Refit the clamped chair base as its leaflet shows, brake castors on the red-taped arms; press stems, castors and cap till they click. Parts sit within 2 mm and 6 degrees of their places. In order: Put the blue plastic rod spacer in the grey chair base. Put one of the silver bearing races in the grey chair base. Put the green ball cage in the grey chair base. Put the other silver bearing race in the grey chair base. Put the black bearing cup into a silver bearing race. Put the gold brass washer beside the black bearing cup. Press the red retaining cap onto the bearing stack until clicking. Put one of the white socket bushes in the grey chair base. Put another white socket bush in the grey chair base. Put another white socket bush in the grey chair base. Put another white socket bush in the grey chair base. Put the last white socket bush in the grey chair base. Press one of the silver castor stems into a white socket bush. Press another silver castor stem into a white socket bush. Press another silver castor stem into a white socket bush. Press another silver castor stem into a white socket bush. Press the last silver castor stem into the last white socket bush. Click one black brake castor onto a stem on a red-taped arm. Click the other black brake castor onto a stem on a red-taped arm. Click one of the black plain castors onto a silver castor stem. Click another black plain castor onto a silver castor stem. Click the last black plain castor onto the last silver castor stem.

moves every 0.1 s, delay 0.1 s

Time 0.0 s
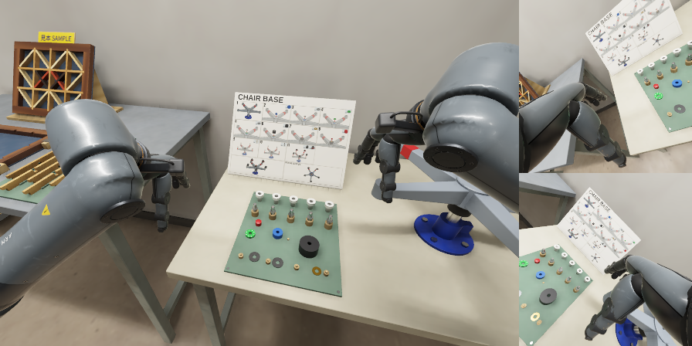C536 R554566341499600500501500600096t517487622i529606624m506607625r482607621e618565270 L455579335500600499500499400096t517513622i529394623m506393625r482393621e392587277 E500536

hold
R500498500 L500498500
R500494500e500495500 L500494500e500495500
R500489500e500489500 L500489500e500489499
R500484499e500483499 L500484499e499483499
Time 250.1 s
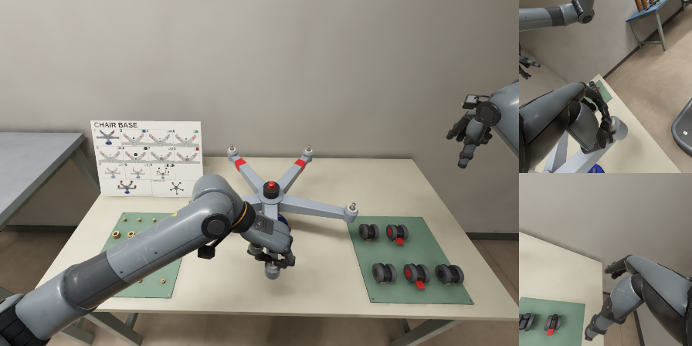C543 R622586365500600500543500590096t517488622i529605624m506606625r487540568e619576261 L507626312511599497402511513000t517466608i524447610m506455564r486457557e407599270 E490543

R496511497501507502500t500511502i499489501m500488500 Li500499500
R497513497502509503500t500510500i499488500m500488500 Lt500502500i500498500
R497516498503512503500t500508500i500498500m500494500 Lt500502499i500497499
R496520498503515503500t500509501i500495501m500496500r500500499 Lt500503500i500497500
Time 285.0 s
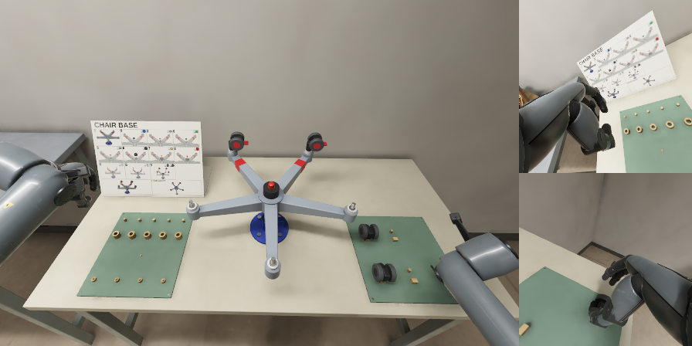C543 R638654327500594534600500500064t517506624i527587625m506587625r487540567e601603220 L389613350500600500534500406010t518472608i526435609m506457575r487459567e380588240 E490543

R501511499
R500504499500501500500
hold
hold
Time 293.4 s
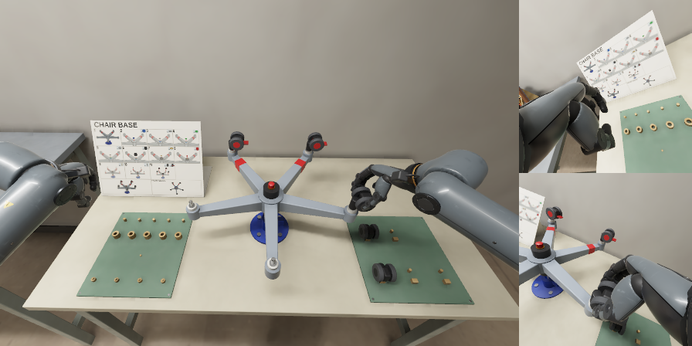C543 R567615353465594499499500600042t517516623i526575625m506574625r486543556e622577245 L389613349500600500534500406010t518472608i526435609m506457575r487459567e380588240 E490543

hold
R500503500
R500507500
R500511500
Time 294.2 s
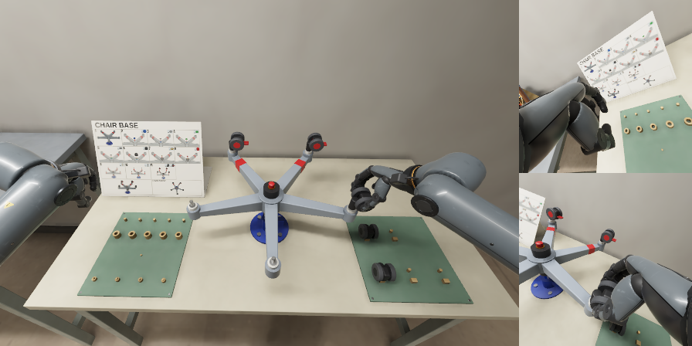C543 R567616354465594500499499600042t517515623i526575625m506574624r486543556e622577246 L389613350500600501534501406010t518472608i526435609m506457575r487459567e381588241 E490543

R499503500
R499499500
R499496500
R499496500
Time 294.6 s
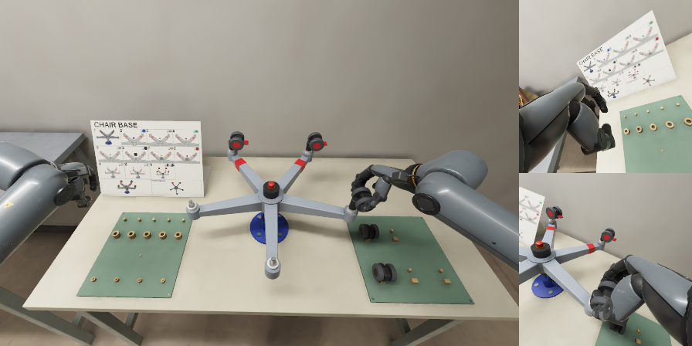C543 R567615353465594499499501600042t517515623i526575625m506574624r486543556e621577245 L389613349500600500534500406010t518472608i526435609m506457575r487459567e380588240 E490543

R499496500
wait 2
Rt502520496i499490498m500490497
Rt501500500i500500501m500499500
Rt500499500i500501500m500501500
Rt500499500i500502500m500502500
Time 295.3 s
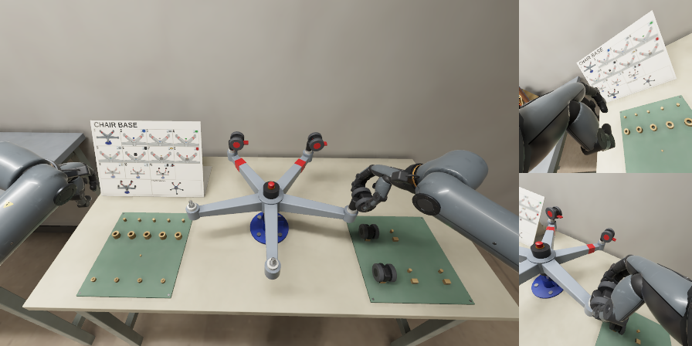C543 R567615353465594499499500600045t516513623i526575625m506575625r486543556e621577245 L389612349500600500534500406010t518472608i526435609m506457575r487459567e380588240 E490543

Rt500499500i500502500m500502500
Rt500499500i500503500m500503500
Rt501494500i501508500m500508500r500499504
Rt501493500i501510500m500510500r500499505
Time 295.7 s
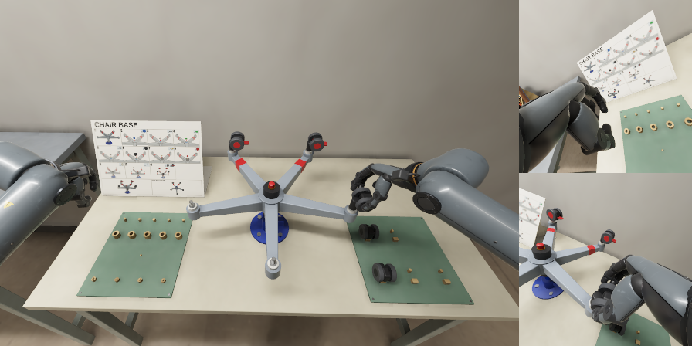C543 R567614353465594500499500600050t516511623i526578625m506578625r486543556e622577246 L389613350500600500534500406010t518472608i526435609m506457575r487459567e381588240 E490543

Rt501495500r500499505
Rt500498500r500499505
Ri500501499r500499505
Rr500499504
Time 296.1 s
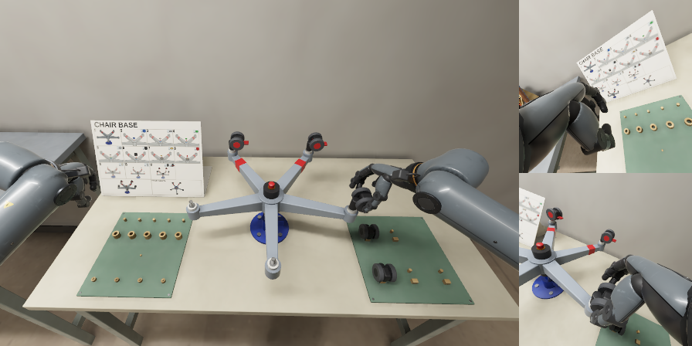C543 R567614353465594499499500600065t517506623i527587625m506587625r487541563e622577246 L389613350500600500534500406010t518472608i526435609m506457575r487459567e380588240 E490543

Rt500501500r500499503
hold
R500499500
hold
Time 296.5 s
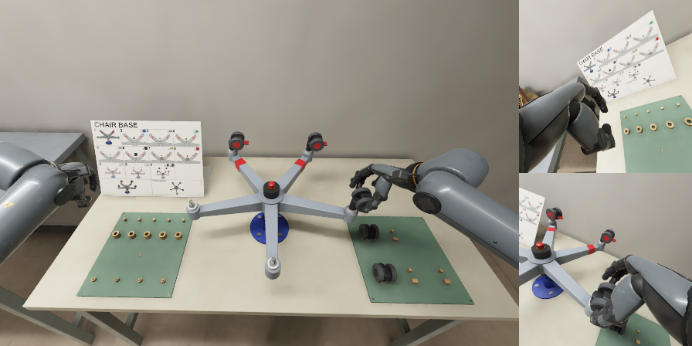C543 R567614353465594499499500600064t517506623i527587624m506587625r487540567e622577246 L389613350500600500534500406010t518472608i526435609m506457575r487459567e380588240 E490543

R500495500
R500488500
R501480500500498499500
R502474499500495497500
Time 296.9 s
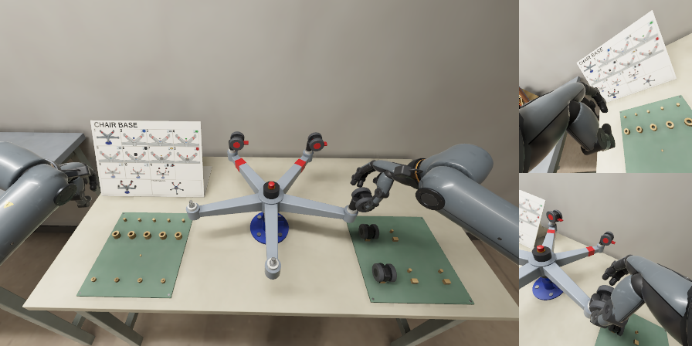C543 R567609353466594499498500600064t517506623i527587624m506587625r487540567e622575246 L389613350500600500534500406010t518472608i526435609m506457575r487459567e380588240 E490543

R507476500500493496500
R515485500500491495500
R519494500501488494500
R517500500503486493500
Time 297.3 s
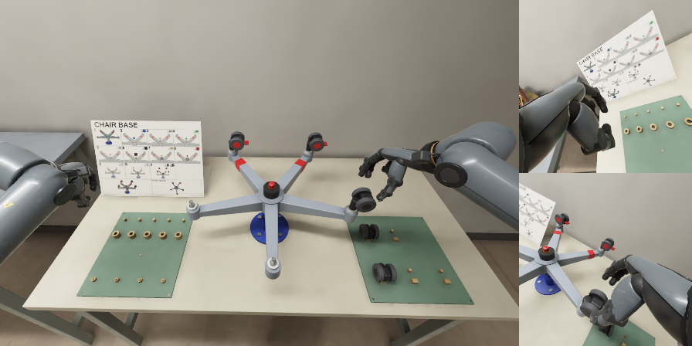C543 R573602353473596496484500599064t517506623i527587624m506587625r487540567e623571247 L389613350500600500534500406010t518472608i526435609m506457575r487459567e381588240 E490543

R517505500503485492500
R519509500503485492500
R523513500504484492500
R527517499504484492500e500500496
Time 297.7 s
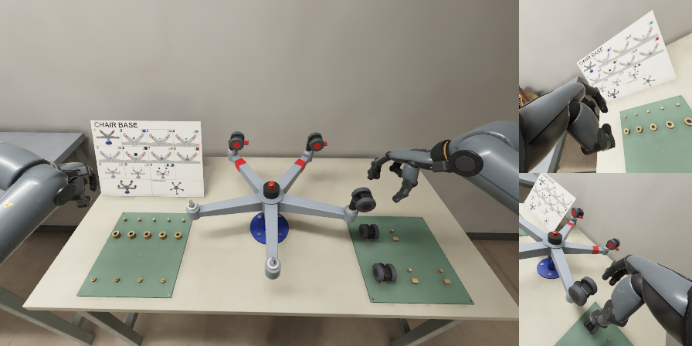C543 R582606353486599497462498592064t517506623i527587624m506587625r487540567e623571246 L389613350500600500534500406010t518472608i526435609m506457575r487459567e381588240 E490543

R528519497504484491500e500500495
R526520494504484491500e500502493
R523521490504484492500
R520520487504484492500
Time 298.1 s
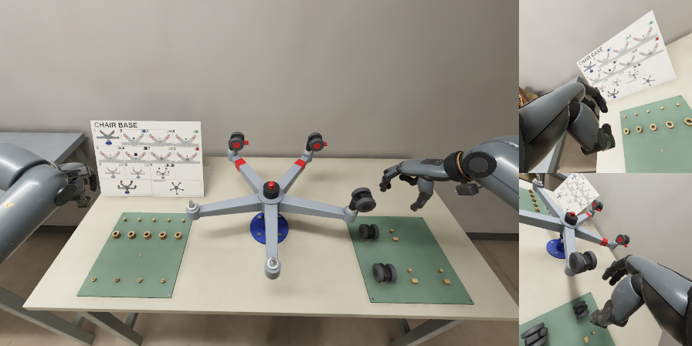C543 R594615350499600501441499580064t517506623i527587624m506587625r487540567e623572243 L389613349500600500534500406010t518472608i526435609m506457575r487459567e380588240 E490543

R516520483505484493500
R512521479507484494500
R508521476508484495500
R505520472508484495500
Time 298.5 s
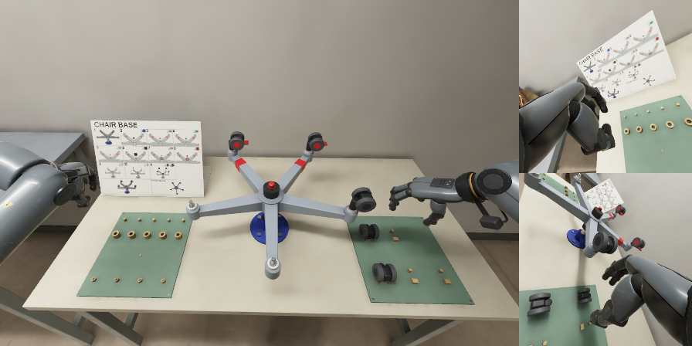C543 R599624342507599512423498563064t517506623i527587624m506587625r487540567e621577234 L389613350500600500534500406010t518472608i526435609m506457575r487459567e380588240 E490543

R502520471507485495500
R498520471507484495500
R497519474508484495500e492503475
R496519479508484495500
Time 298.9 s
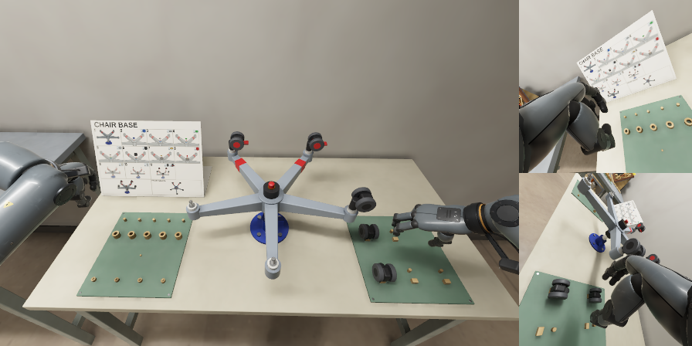C543 R599633330510596526410498543064t517506623i527587624m506587625r487540567e617580221 L389613350500600500534500406010t518472608i526435609m506457575r487459567e380588240 E490543

R494521483507484496500
R492524486508484496500
R491527491508484497500
R488530497508484498500
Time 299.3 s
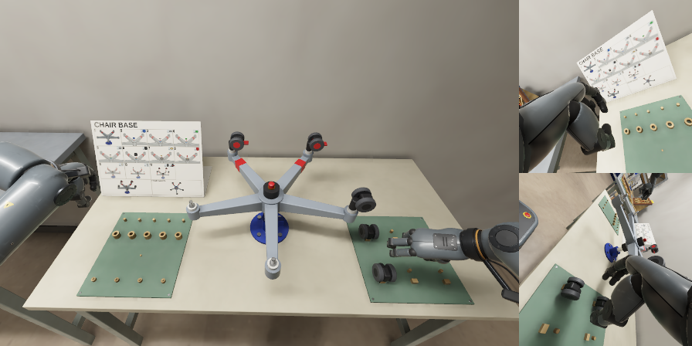C543 R596643324508591540402500520064t517506623i527587624m506587625r487540567e614583216 L389613350500600500534500406010t518472608i526435609m506457575r487459567e380588240 E490543

R487528503508486499500
R489523506507489500500
R492518506504492500500
R496513503502496499500
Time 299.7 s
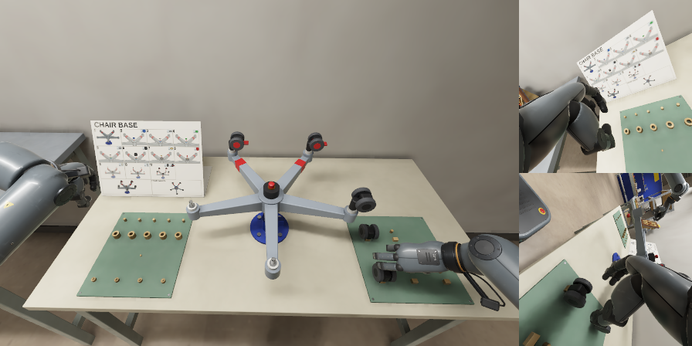C543 R591653326501587549400499504064t517506623i527587624m506587625r487540567e612588218 L389613349500600500534500406010t518472608i526435609m506457575r487459567e380588240 E490543

R498509501501498500500
hold
hold
hold
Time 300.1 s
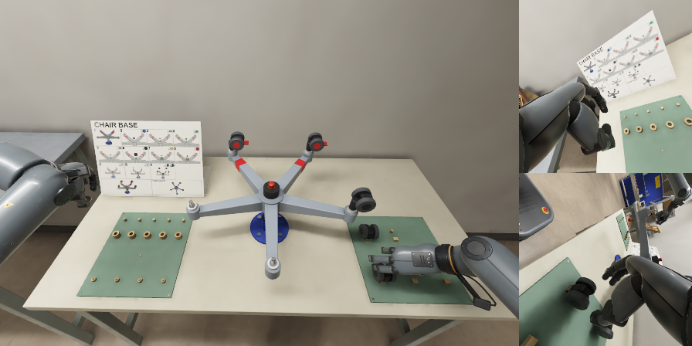C543 R590656327500586550400500501064t517506623i527587624m506587625r487540567e612590220 L389613350500600500534500406010t518472608i526435609m506457575r487459567e380588240 E490543

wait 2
R501507500500501499500
R501515499500502499500
R500520499500502500500
R500522500
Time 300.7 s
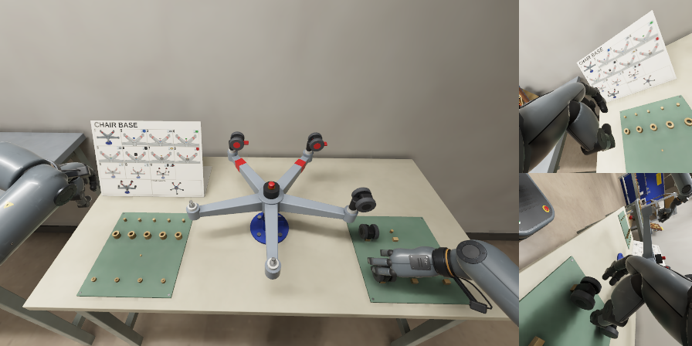C543 R591662327501586550400500502064t517506623i527587624m506587625r487540567e611592221 L389613350500600500534500406010t518472608i526435609m506457575r487459567e380588240 E490543

R500519500
R500512500
R500505500
hold
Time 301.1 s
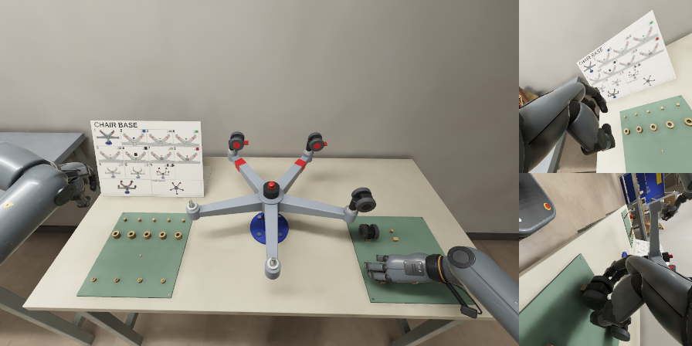C543 R591667327501586550400500503064t517506623i527587624m506587625r487540567e609594222 L389613350500600500534500406010t518472608i526435609m506457575r487459567e380588240 E490543

hold
Rt500506500i499494500m500495500
hold
Ri499494500m500495500
Rt500505500i499495500m500495500
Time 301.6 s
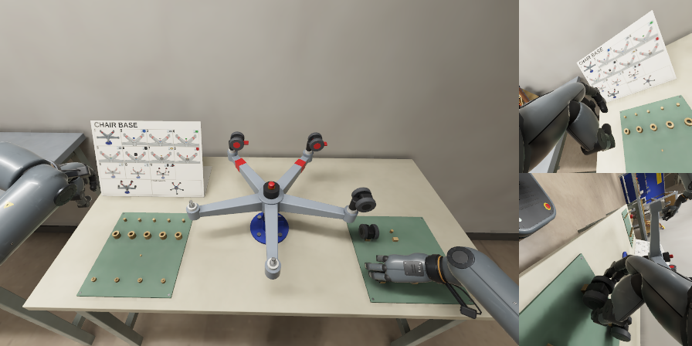C543 R591667327502586550400500503054t517512623i527582624m506582625r487540567e609594222 L389613350500600500534500406010t518472608i526435609m506457575r487459567e380588240 E490543

Ri499495500m500495500
Rt500504500i500495500m500495500
Rt500504500i500495500m500494500
Rt500499500i500501500m500495500
